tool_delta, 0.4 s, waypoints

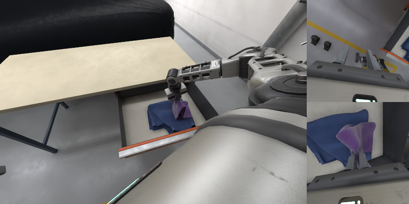R 150 530 433, 26 96 8, 93 -28 26, 9. L -405 311 15, -14 97 22, 85 0 52, 50. Base. Head -36 52. Camera 704, 0 78 62, 100 0 0

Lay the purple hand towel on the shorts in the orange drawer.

R499402525483500500496 L500500500 B500500500
